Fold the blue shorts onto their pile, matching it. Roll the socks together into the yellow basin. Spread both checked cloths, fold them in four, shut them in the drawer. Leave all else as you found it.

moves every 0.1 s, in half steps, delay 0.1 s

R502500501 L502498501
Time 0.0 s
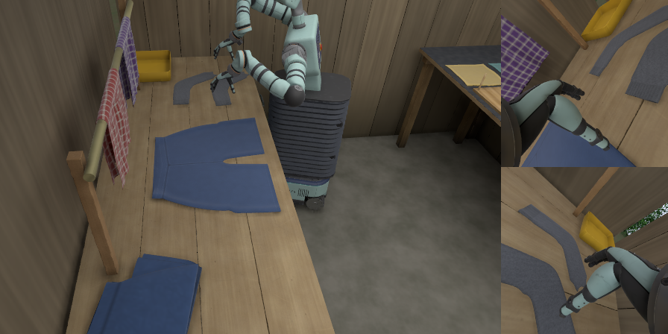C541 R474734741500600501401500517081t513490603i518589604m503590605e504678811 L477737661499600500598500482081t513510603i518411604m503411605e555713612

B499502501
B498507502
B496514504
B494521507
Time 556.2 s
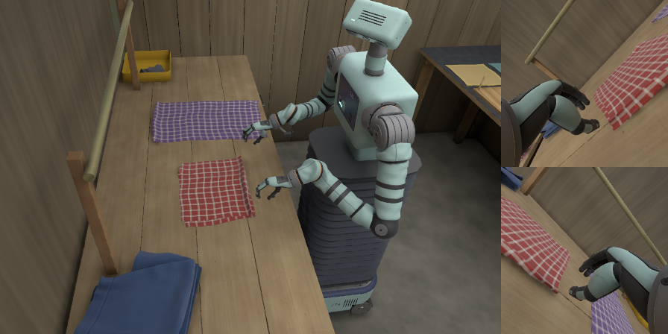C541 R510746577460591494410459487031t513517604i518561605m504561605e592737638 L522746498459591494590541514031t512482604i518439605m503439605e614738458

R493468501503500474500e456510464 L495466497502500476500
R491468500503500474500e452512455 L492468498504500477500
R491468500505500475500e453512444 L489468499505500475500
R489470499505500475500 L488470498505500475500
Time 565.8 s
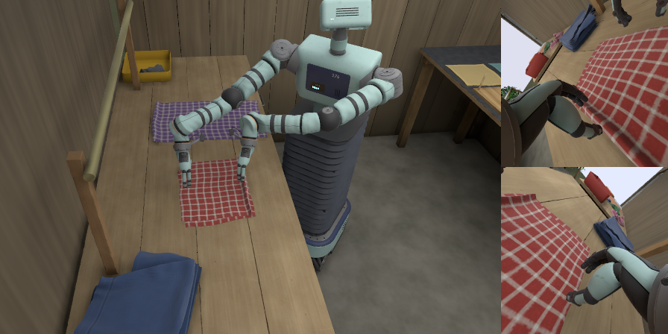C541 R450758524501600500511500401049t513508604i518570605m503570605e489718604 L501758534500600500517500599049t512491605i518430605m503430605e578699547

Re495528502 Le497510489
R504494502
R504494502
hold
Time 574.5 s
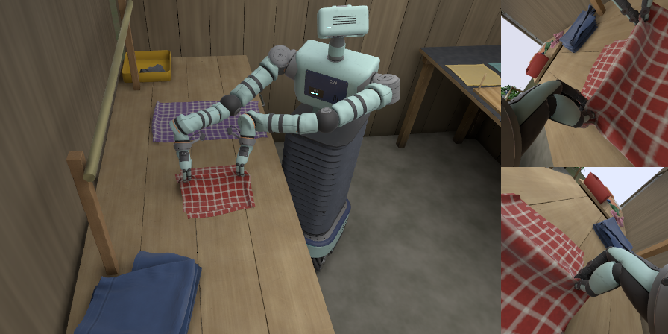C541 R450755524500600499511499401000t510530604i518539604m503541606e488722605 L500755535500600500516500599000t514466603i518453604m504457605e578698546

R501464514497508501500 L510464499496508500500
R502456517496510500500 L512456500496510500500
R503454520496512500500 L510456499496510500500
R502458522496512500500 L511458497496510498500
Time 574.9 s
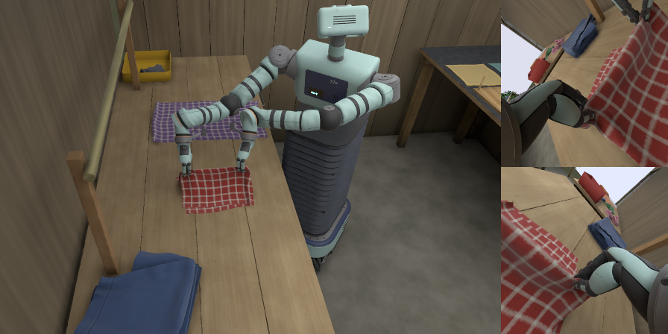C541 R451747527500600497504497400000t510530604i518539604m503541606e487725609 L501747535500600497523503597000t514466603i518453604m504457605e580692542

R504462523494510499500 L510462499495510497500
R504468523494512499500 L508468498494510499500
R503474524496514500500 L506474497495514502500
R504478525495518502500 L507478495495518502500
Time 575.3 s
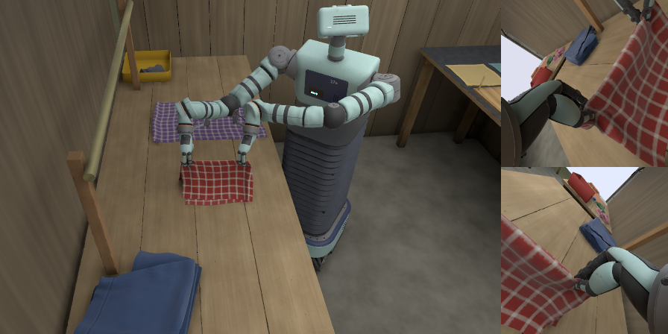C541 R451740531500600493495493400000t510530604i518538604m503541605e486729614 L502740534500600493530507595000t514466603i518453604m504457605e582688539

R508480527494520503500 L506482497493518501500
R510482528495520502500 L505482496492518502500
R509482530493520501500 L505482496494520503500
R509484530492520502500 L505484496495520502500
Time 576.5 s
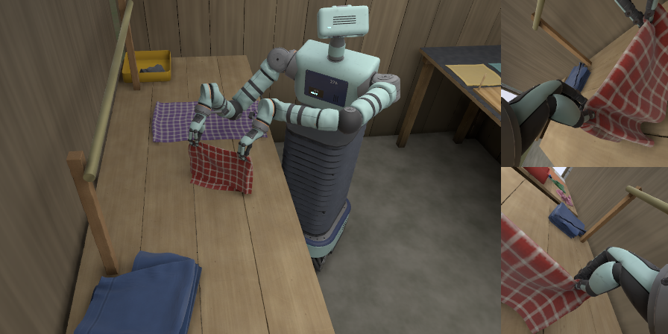C541 R457731550490597480453477415000t510530604i518538604m503541606e491745630 L503731530490598480567521571000t515466603i518453604m504457605e594686528

R513498530496516503500 L505498496495514502500
R511500522497512501500m502485491 L504498497497510501500
R507500513 L504500497499506502500
L503500499
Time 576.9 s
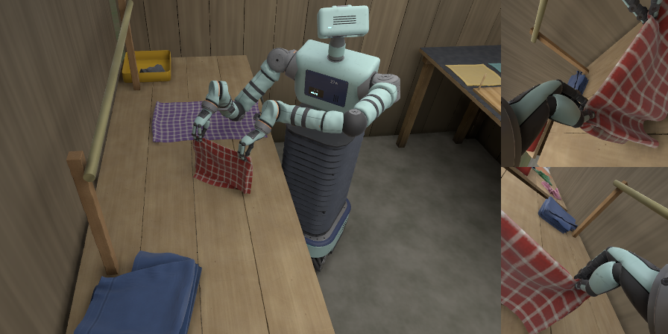C541 R460731556487597478444474422000t510530604i518538604m503541606e493748633 L504731529487597478573524564000t515466603i518453604m504457605e596687526

hold
hold
hold
hold
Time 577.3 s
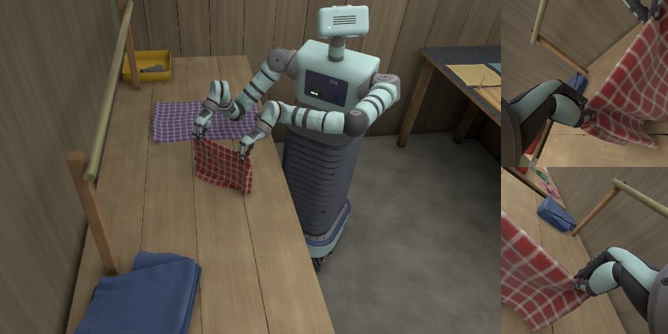C541 R460731556487597478443474422000t510530604i518538604m503541606e493748633 L503731529486597478574525563000t515466603i518453604m504457605e596687526

hold
R499498502 L503498499
R499488502499500502500e497488505 L503488499e501504503
R501472503e492466514 L504472500e507512508
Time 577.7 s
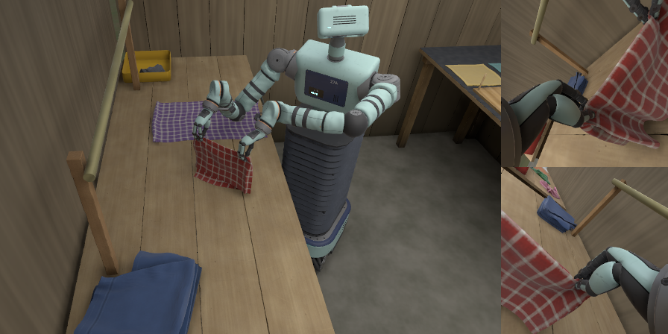C541 R460731556487597478443474422000t510530604i518538604m503541605e493747633 L503731529486597478574525563000t515466603i518453604m504457605e597687526

R500456504e489444519 L505456503497500501500e507516516
R500448504e487434520 L505450503e507514520
R501450503e488434518 L504452500e504514525
R500460500e489440519 L502462496e502518529
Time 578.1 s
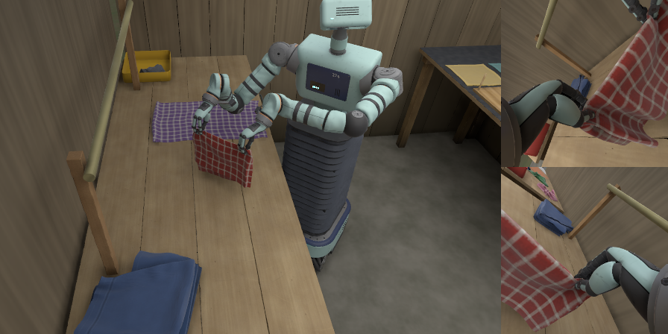C541 R460720556486596477443473422000t510530604i518538604m503541605e490734637 L504720530486596477574526563000t515466603i518453604m504457605e598689530

R498474499e493446521 L502476496503498499500e502524533
Re493464521 L504494497e500536532
Le500534521
hold
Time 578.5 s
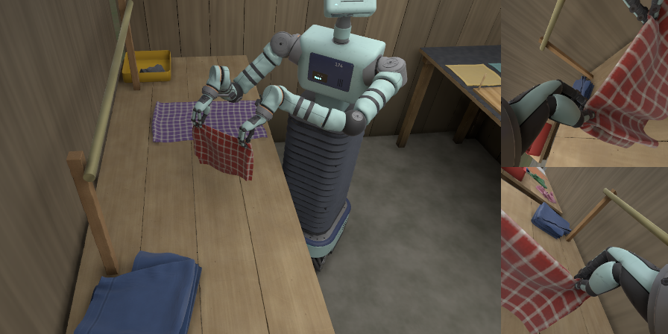C541 R460715556486596477443473422000t510530604i518538604m503541605e489726641 L504715530486597478574524563000t515466603i518453604m504457605e598695536

R498502499
hold
L504498500
hold
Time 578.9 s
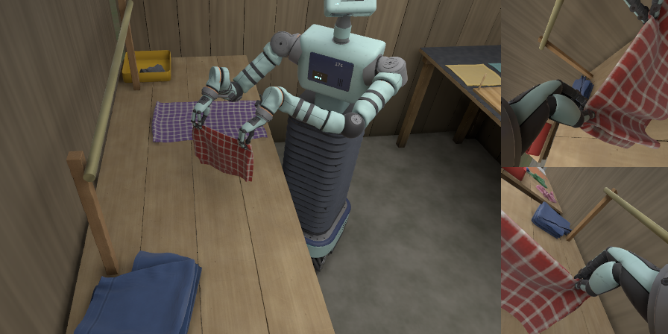C541 R460716556486596477443473422000t510530604i518538604m503541605e489726641 L503716529486597478573525563000t515466603i518453604m504457605e598696536

hold
hold
hold
hold
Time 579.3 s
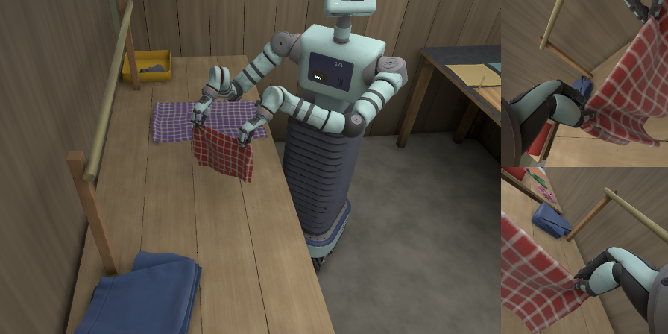C541 R460716556486596477443473422000t510530604i518538604m503541605e489726641 L503716529486597478573525563000t515466603i518453604m504457605e598696536

hold
hold
hold
hold
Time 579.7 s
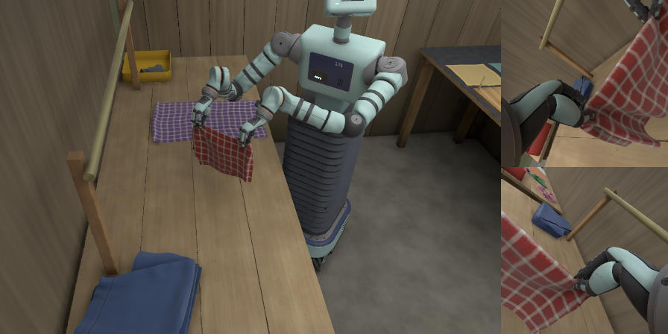C541 R460716556486596477443473422000t510530604i518538604m503541605e489726641 L503716529486597478573525563000t515466603i518453604m504457605e598696536

hold
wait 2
B498497495
B494493485
B489488474
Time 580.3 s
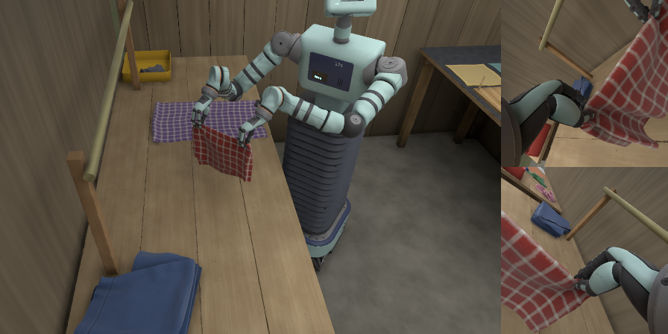C541 R458716560485596478442474423000t510531604i518538604m503541605e489726645 L501716532486597479575525562000t515466603i518453604m504457605e595696538

B485484464
B481479455
B477475446
B474472439
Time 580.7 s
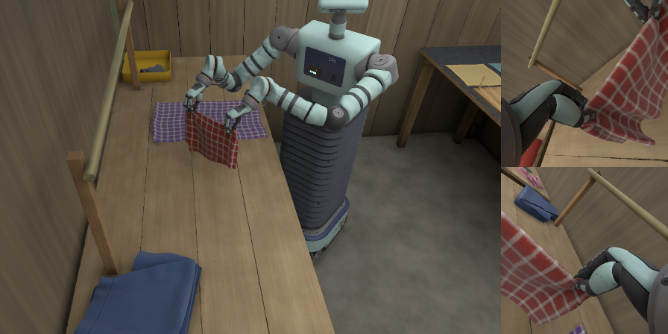C541 R446716591483596480432473432000t510531604i518539604m503541606e488726671 L485716558483597481582525551000t515466603i518453604m504457605e579696551

B471470433
B469468428
B467467424
B466466421
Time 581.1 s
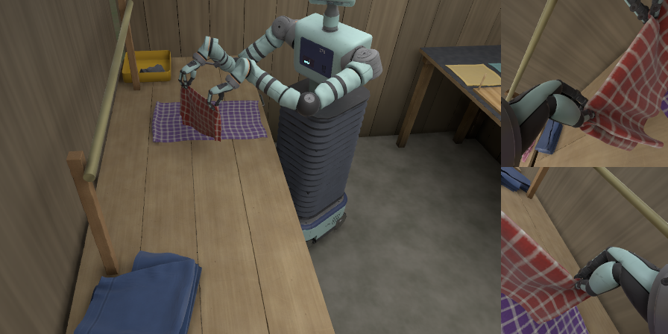C541 R436716645479596484419473448000t510531604i518539604m503541606e495726714 L467716604479597485591525532000t515466603i518452604m504457605e558696577

B466465421
R502498501503500499500 B466466423
L504500497500500500500 B467467425
B469468429
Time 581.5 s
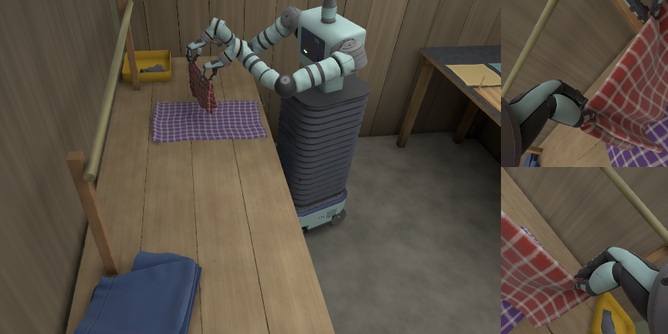C541 R439716705476597490409474469000t510531604i518539604m503541606e511726757 L459716658476597490596525510000t515466603i518452604m504457605e541696609

B472470434
B475474441
B478477449
B482481457
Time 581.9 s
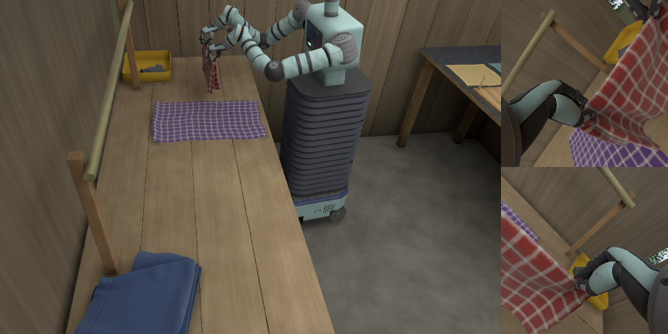C541 R451716749475597494404474486000t510531604i518539604m503541606e531726787 L462716700475597494597525492000t515466603i518452604m504457605e533696637

B487485467
B491489477
B495494488
hold
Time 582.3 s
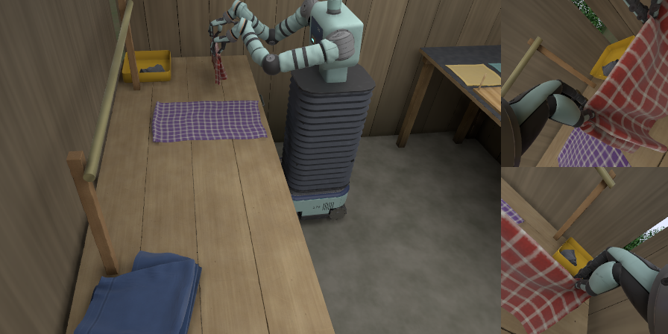C541 R458716767474597496404474493000t510531604i518539604m503541606e541726798 L466716716474597496596525484000t515465603i518452605m504457605e532696648

hold
hold
hold
hold
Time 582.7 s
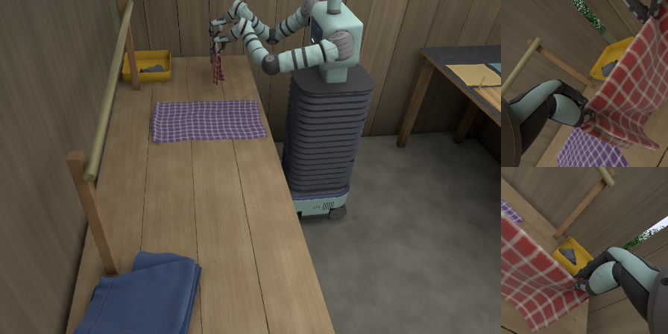C541 R458716766474597497404474493000t510531604i518539604m503541606e541726798 L465716715474597496596525485000t515465603i518452605m504457605e532696648

hold
Lt503468480m501513493
hold
hold
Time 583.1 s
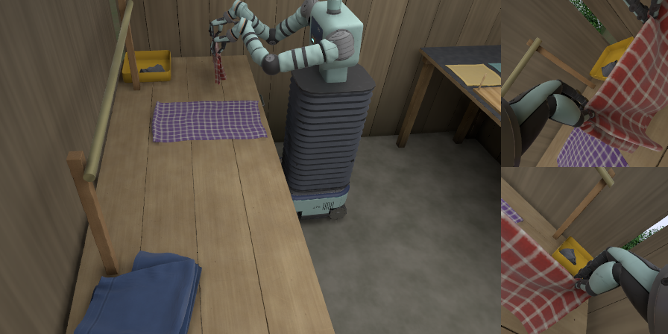C541 R458716766474597497404474493000t510531604i518539604m503541606e541726798 L465716716474597496596525485000t515465603i518452605m503457605e532696648

Li498523488
R503498499500500500500 L503500499500500500500
hold
Lt503467480
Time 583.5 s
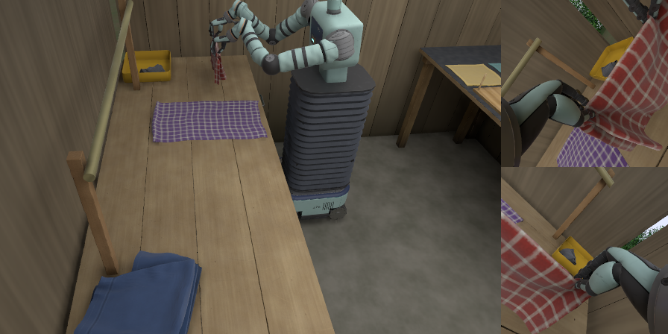C541 R458716766474597496404474493000t510531604i518539604m503541606e541726798 L465716716474597496596525484000t515465603i518452605m503457605e532696648

hold
hold
Lm502514492
hold
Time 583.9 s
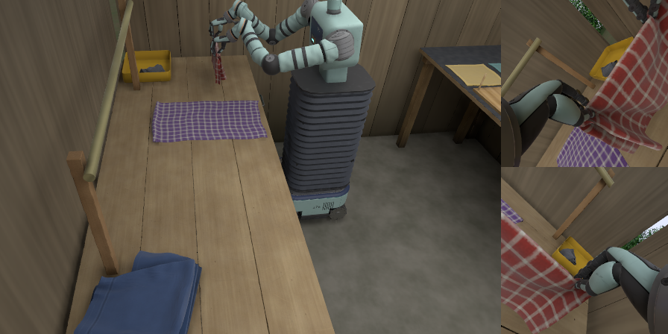C541 R458716766474597496404474493000t510531604i518539604m503541606e541726798 L465716716474597496596525484000t516465603i518452605m503457605e532696648

hold
hold
hold
hold
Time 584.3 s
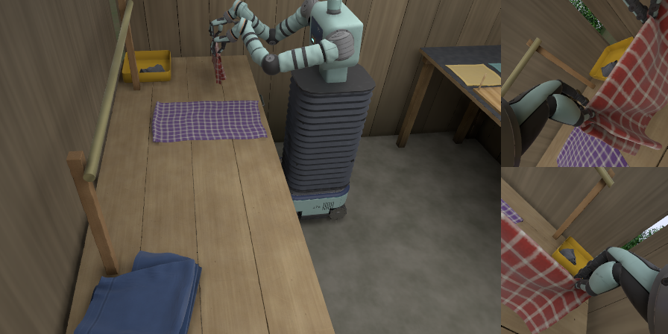C541 R458716766474597496404474493000t510531604i518539604m503541606e541726798 L465716716474597496596525484000t516465603i518452605m503458605e532696648

hold
hold
hold
hold
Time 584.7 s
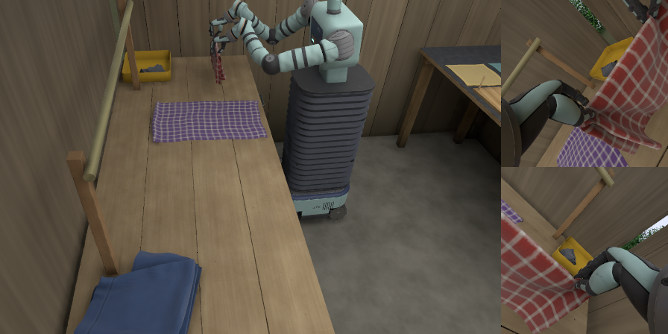C541 R458716766474597496404474493000t510531604i518539604m503541606e541726798 L465716716474597496596525484000t516465603i518452605m503458605e532696648

hold
hold
hold
hold
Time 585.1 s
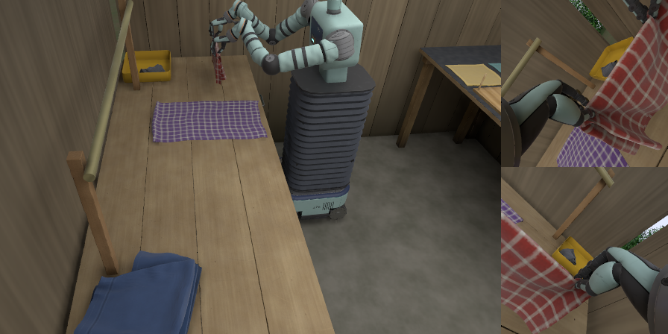C541 R458716766474597497404474493000t510531604i518539604m503541606e541726798 L465716716474597496596525484000t516465603i518452605m503458605e532696648

hold
hold
hold
hold
hold
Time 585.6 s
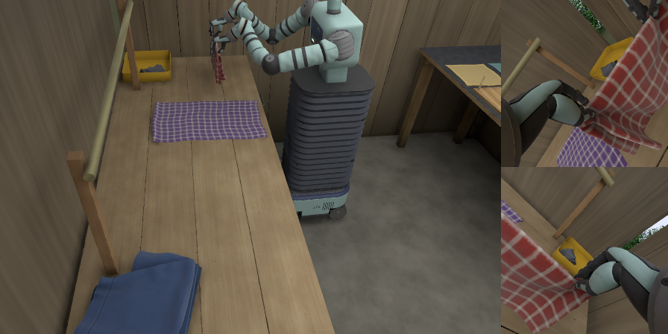C541 R458716766474597496404474493000t510531604i518539604m503541606e541726798 L465716716474597496596525484000t516465603i518452605m503458605e532696648

hold
hold
hold
hold
hold
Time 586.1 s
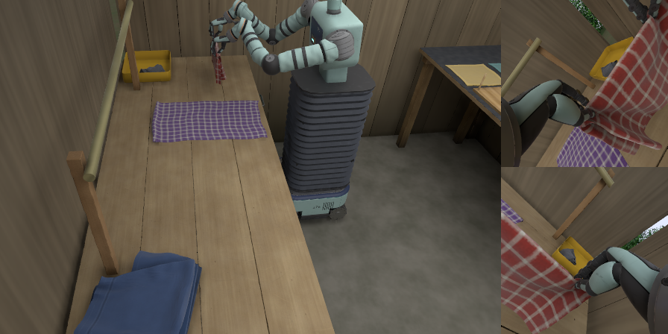C541 R458716766474597496404474493000t510531604i518539604m503541606e541726798 L465716716474597496596525484000t516465603i518452605m503458605e532696648

hold
hold
hold
hold
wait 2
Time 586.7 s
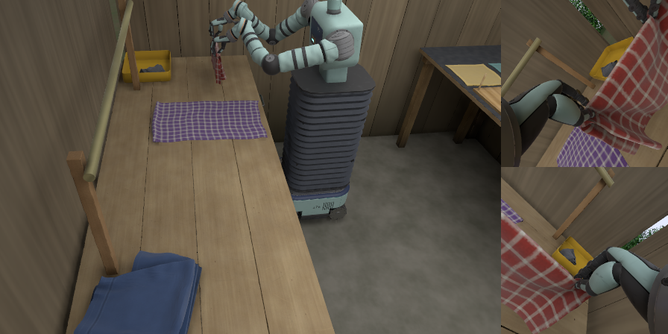C541 R458716766474597496404474493000t510531604i518539604m503541606e541726798 L465716716474597496596525484000t516465603i518452605m503458605e532696648

hold
hold
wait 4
R491502500 L493500496
R480504498 L481502494499498502500
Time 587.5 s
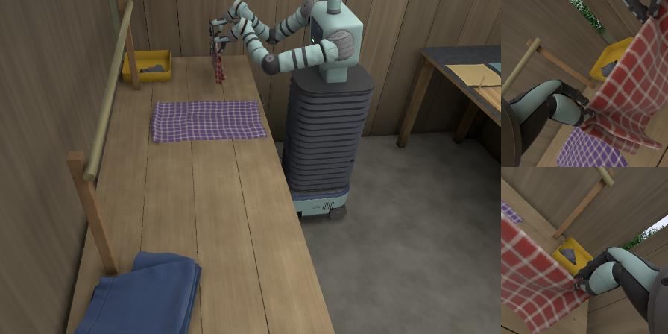C541 R457716766474597497404474493000t510531604i518539604m503541606e541726798 L465716716474597496596525484000t516465603i518452605m503458605e532695648

R468508496501498503500 L469508494501498503500
R461512497 L463514493501498503500
R461516497501498503500 L464518491501496503500
R465520497500498504500 L466520491
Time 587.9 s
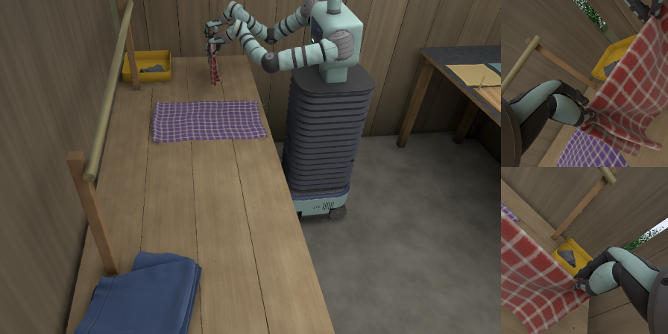C541 R449719765473596496404473492000t510531604i518539604m503541606e538724796 L457719715473596496595526486000t516465603i518452605m503458605e531694651

R469522499 L470522492501496503500
R473524499501498503500 L474524493
R478526499501498503500 L479528493501498503500
R480530498500498504500 L482530495500498504500
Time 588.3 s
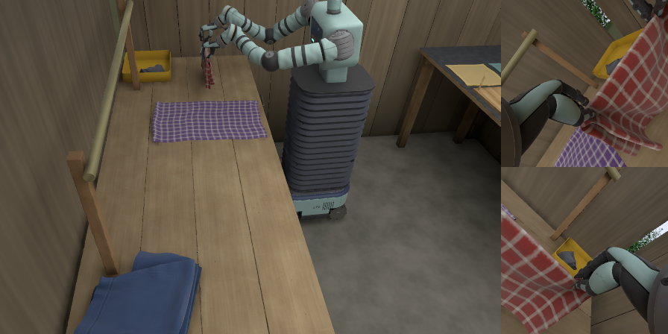C541 R443724764471596496405471491000t510531604i518539604m503541606e537724795 L451724714471596496595528487000t516465603i519452605m503458605e532694653

R484534500499500506500 L487536495499498506500
R490538501499500506500 L489538494499498506500
R499534502501500507500 L500534496499498506500
R511526501501500507500 L513526498501498507500
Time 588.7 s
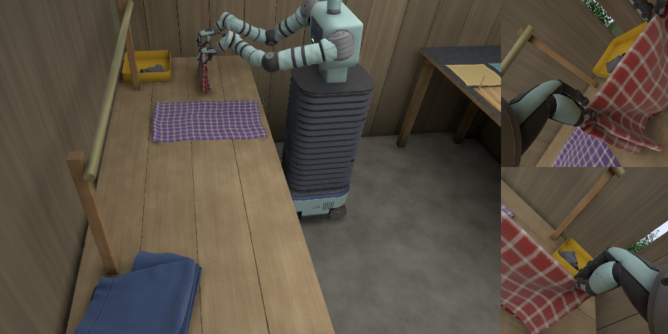C541 R441732764467594495406467492000t510531604i518539604m503541606e540727794 L448731713467594495594532488000t516465603i519452605m503458605e533697655

R527518506500500509500 L528520499500500509500
R539516508500498509500 L538516501498500508500e508524477
R545514509500498509500 L546514503498498508500e510524478
R547514510501500507500 L548514504498498508500
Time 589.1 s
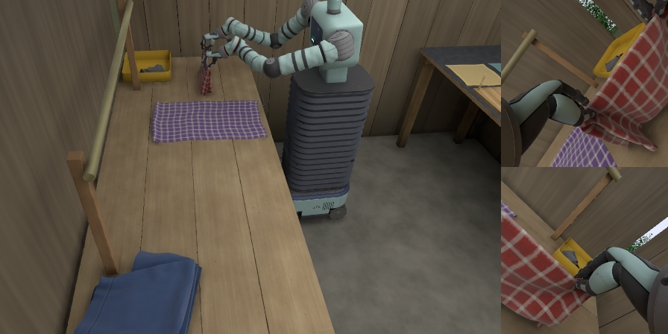C541 R448735765461592494408461492000t510531604i518539604m503541606e548732797 L455735714461592494592538487000t516465603i519452605m503458605e535703651

R547514510501500507500 L546514503499500506500
R544514508498500508500 L545516502499500506500
R542514507498500508500 L543516501498498508500
R541514509501500507500 L542514503498498508500
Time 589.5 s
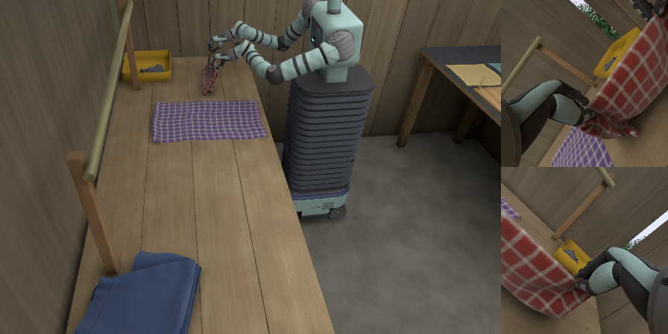C541 R457738766456589493411455493000t510531604i518539604m503541606e559737800 L465738716456590493589543487000t516465603i519452605m503458605e538710648

R541514509501500507500 L541514504500498509500
R539514508500498509500 L540514502501498507500e514522492
R540514506500498509500 L540514502499500506500
R540516506499500506500 L540516502498500508500
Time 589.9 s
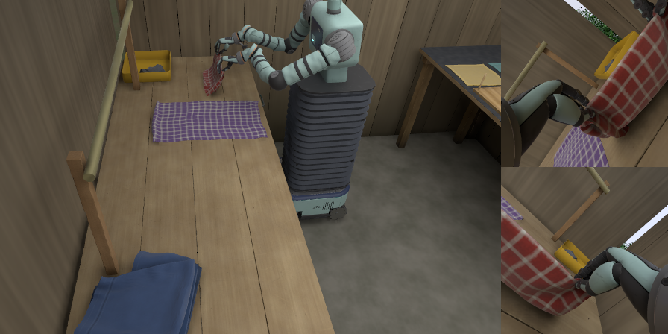C541 R465741768450587492414450492000t510531604i518539604m503541606e570741801 L473741717451587493587548487000t516465603i519452605m503458605e541715646

R539516508499500506500 L539516503498498508500
R536518509501500507500 L539516503498498508500
R536520509501500507500 L539518503498500508500
R537522507500500509500 L537522502498500508500
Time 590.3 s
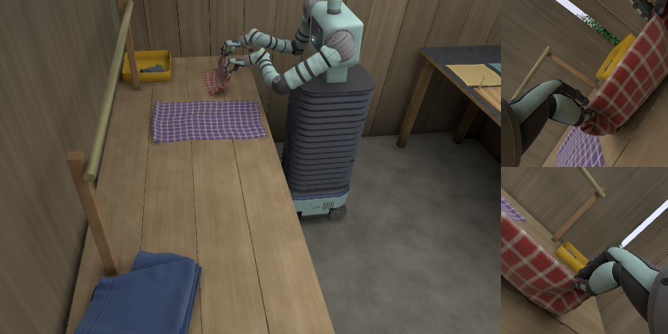C541 R473744769446584492416446493000t510531604i518539604m503541606e581743802 L481744718446584492584553486000t516465603i519452605m503458605e545721646

R537522507500500509500 L537522502498498508500e516520500
R536522506500498509500 L537522502498498508500
R535524508500498509500 L536524501501498507500
R535526508501500507500 L536526501501500507500
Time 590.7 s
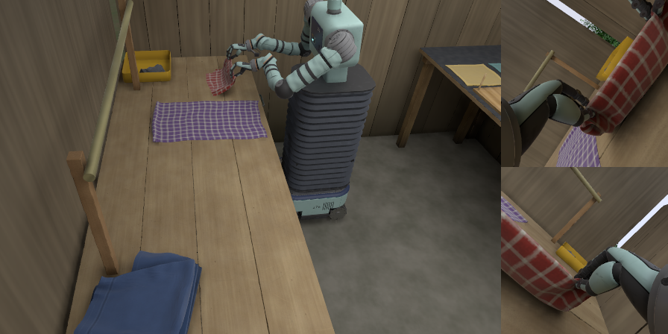C541 R481749770441580491420440494000t510531604i518539604m503541606e592744801 L488749719441580492581558486000t516465603i519452605m503458605e549726646

R535526508501500507500 L536526501498500508500
R535528508500500509500 L535526503498498508500
R535528508498500508500 L535526503498498508500
R535528508499500506500 L536526501498500508500e517516502
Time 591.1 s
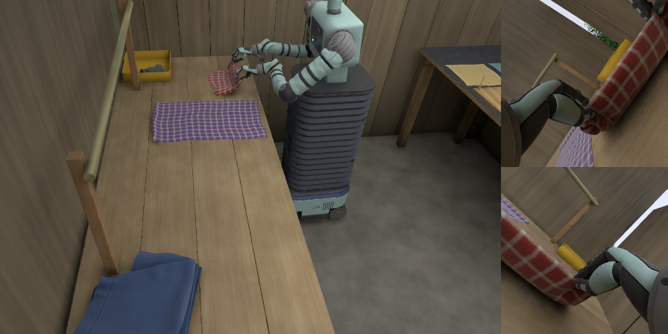C541 R488754771436576490424435495000t510531604i518539604m503541606e603744798 L496754720436577491577562485000t516465603i519452605m503458605e554731647

R533528507501500507500 L534526501499500506500e515514502
R533528507 L531526501499498506500e518516505
R533528507500498504500 L533526502499498506500
R533526507500498504500i495476484 L533526502500500504500
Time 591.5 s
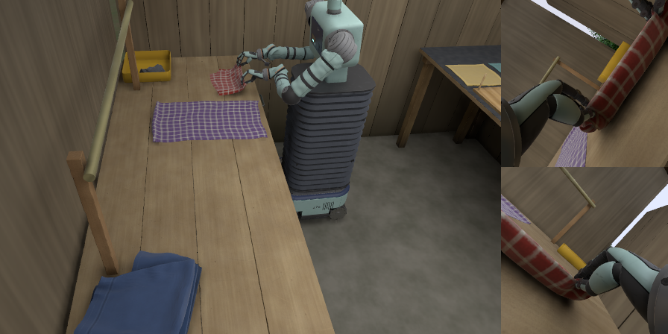C541 R495760772433574490426432495000t510531604i518539604m503541606e612743795 L503760721433573490574566485000t516465603i519452605m503458605e558734648

R527522506500500504500 L527522501500500504500
R518518505 L519516499
R510512503502500501500 L510508499
hold
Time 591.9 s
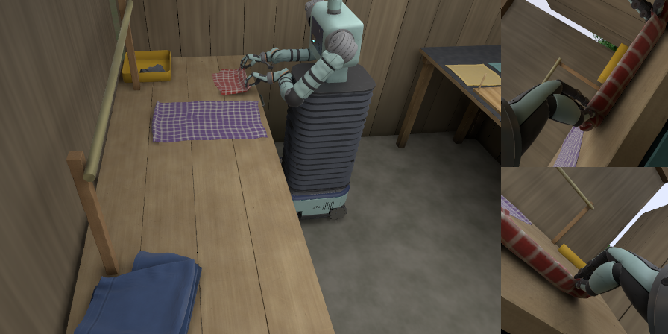C541 R499763773431572490428431495000t510531604i518539604m503541606e617743793 L507763722431572490572567484000t516465603i519452605m503458605e561736649

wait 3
Rt507532482i496480487m502489493 Lt502471483i498520490m502510494
Rt504515493i499496497m501502498 Lt499488494i498507496m501498498
Rt503493500i500517502m500515500 L502502496t497511500i499491500m501484500
Rt502484501i501522501m500518500 Lt497519501i500486500m502481500
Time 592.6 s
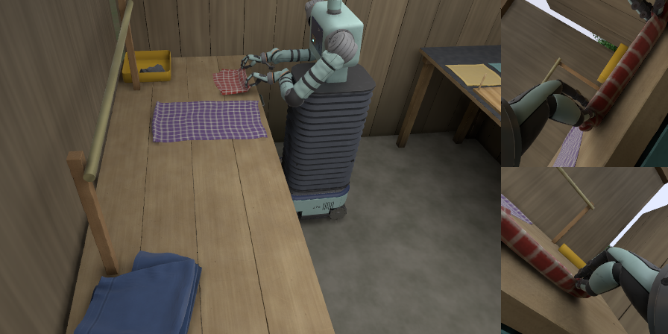C541 R499763773431572490428431495000t511532603i519542605m503544605e617743793 L507763722431572490572567484000t516465603i517451605m502455605e561736649

Rt502481502i499522500m501517500 Lt497522502i501485501m502483500
Rt500488501i499512499 Lt499513501i501492501m501492500
Rt500496500i499503500 Lt500504500
Rm500501500
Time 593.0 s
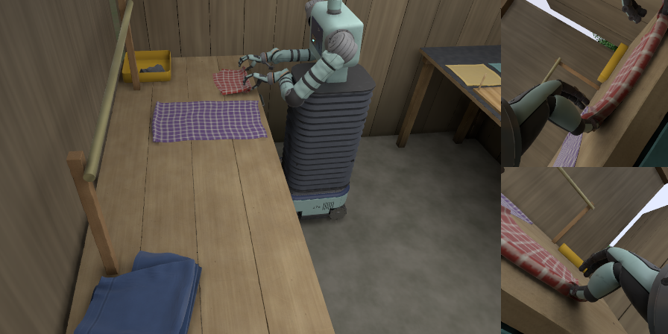C541 R499763773432572490428431495035t513516605i518564605m504562605e617743793 L507763722431572490573567485035t513485604i518437606m504437605e561736648

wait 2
R502500501
hold
R503500499 L503500499
R503500499
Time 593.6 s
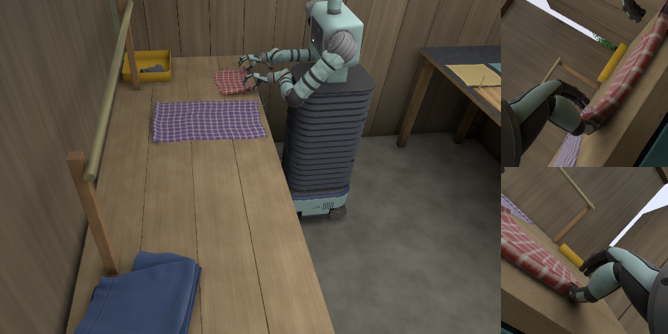C541 R499763773432572490428431495035t513515604i518563606m504563605e617742793 L507763722431572490573567485035t513484604i518437606m504437605e561736649

L503500499
R503500499
L503500499
R502498501
R504498502 L503500499
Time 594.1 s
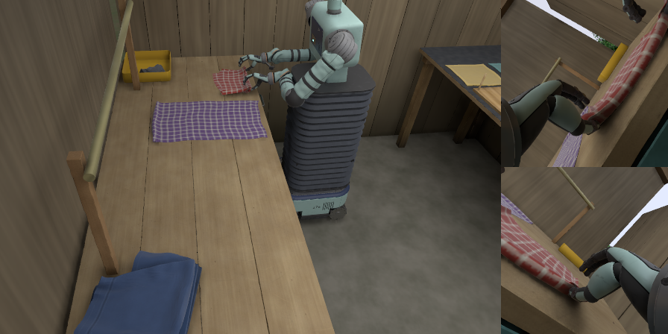C541 R500763773432572490428431495034t513515604i518563606m504563605e618742794 L507763722431572490573567485035t513484604i518437606m504437605e561737648

L503500499
R503500499
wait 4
R500500500
R498500499
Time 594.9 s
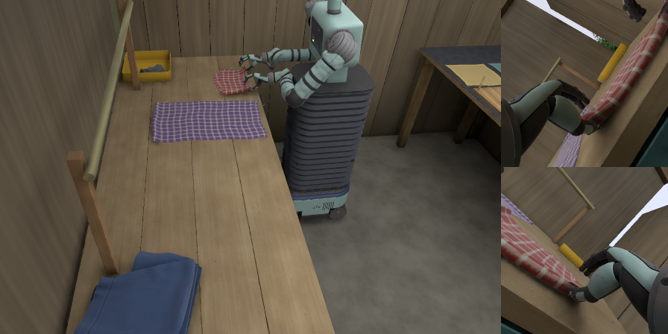C541 R500763773432572490428431495034t513515604i518562606m504563605e618742794 L508763722431572490573567485035t513484604i518437606m504437605e562737648

hold
hold
hold
R514498503 L514498499
R527496506 L527496501
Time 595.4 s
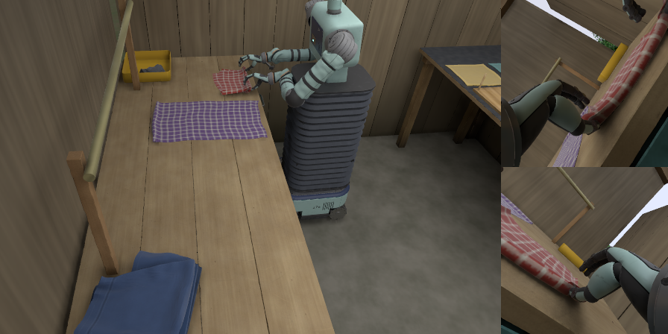C541 R500763773432572490428431495034t513515604i518563606m504563605e619742794 L508763722431572490573567485035t513484604i518437606m504437605e562737648

R533492507501500498500 L536490501501500498500
R532484508500500496500 L534482501500500496500e511508497
R518474508500500491500 L522472498501500489500e501500494
R503464506503500486500 L506466497502500485500
